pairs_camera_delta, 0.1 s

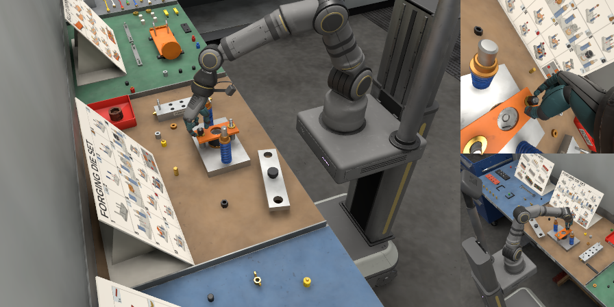R -87 -70 1149, 20 62 76, -78 57 -27, 16, tips 13 19 104, 13 60 105, 5 37 62. Base. Camera 825, -5 -73 -69

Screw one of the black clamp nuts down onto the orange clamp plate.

position x=-1 y=+0 z=-1 rotation rx=-3.3 ry=-27.4 rz=-26.2 thumb thumb_x=+0 thumb_y=+0 thumb_z=+0 index index_x=+0 index_y=+0 index_z=+0 middle middle_x=+0 middle_y=+0 middle_z=+0 | base forward=+0 left=+0 turn_left=+0.0
